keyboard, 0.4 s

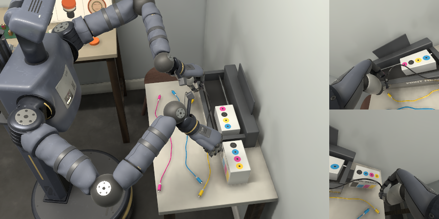R 132 1012 688, 11 99 -1, 94 -11 -31, 1, tips 15 35 124, 16 58 126, 7 44 64, -10 42 58, -22 42 52. L 100 1012 988, 15 99 4, -89 15 -44, 0, tips 15 -36 125, 16 -58 127, 6 -44 64, -10 -42 58, -22 -42 52. Base. Camera 1190, -2 76 65, 100 3 0

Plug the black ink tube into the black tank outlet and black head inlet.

R> d30 r3 w20 i15 e4 l3 x1 L> d34 r4 s21 k14 q6 l5 x1
